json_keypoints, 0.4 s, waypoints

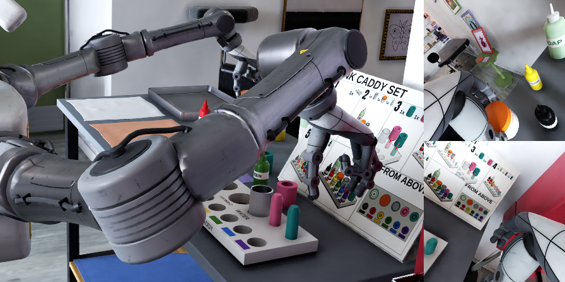R 528 -429 173, 0 0 -100, 100 -9 0, 62, tips 12 12 134, 26 90 135, 7 89 135, -11 43 71. L 853 397 104, 0 1 -100, -94 34 0, 49, tips 13 -17 134, 26 -83 135, 6 -83 135, -11 -46 60. Base. Camera -56 -1136 525, 44 85 -31, 90 -44 6
{"right": {"points": [528.1, -429.0, 292.9, 487.5, -425.1, 172.9, 568.8, -432.2, 172.9], "thumb": [12.2, 11.6, 134.2], "index": [25.8, 89.7, 135.4], "middle": [6.6, 89.3, 135.1], "ring": [-10.8, 43.2, 71.5]}, "left": {"points": [852.4, 396.0, 223.7, 820.2, 408.6, 103.7, 885.4, 384.8, 103.7], "thumb": [13.1, -17.1, 133.8], "index": [25.7, -82.6, 135.4], "middle": [6.2, -82.9, 135.2], "ring": [-10.9, -46.4, 60.0]}, "base": [0.0, 0.0, 0.000]}

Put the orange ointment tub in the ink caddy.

{"right": {"points": [527.6, -428.4, 293.6, 487.0, -424.6, 173.6, 568.4, -431.7, 173.6], "thumb": [12.5, 12.2, 134.3], "index": [25.8, 89.1, 135.4], "middle": [6.6, 89.2, 135.1], "ring": [-10.8, 43.2, 71.6]}, "left": {"points": [791.3, 386.0, 280.2, 765.8, 395.4, 160.2, 817.0, 376.6, 160.2], "thumb": [14.0, -37.3, 130.4], "index": [24.6, -71.4, 133.5], "middle": [6.0, -72.6, 132.4], "ring": [-10.9, -46.3, 60.3]}}
